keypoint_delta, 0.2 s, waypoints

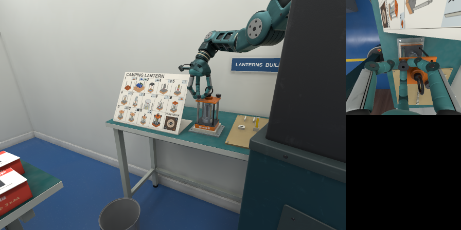R 116 196 767, 0 100 0, 86 0 50, 21, tips 0 -19 151, 16 10 152, -15 9 152. Base. Camera 370, -1 35 94, 100 2 0

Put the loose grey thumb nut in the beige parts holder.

R499497500517500502482500498t500509496i488493494m512493493 B500500500
